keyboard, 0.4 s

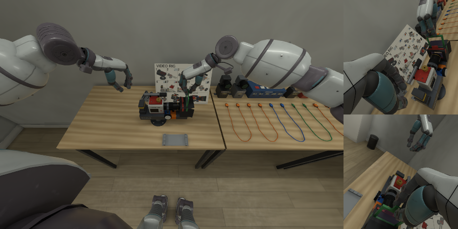R 90 430 473, -8 100 1, -100 -8 5, 1, tips 22 45 153, 34 66 155, 9 68 155. L -232 370 434, 0 100 1, -62 1 -78, 15, tips 21 -40 153, 33 -75 154, 9 -76 155. Base. Head 8 54. Camera 717, 0 81 59, 100 0 0

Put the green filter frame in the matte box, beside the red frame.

R> a1 f9 x1 index -1 -1 0
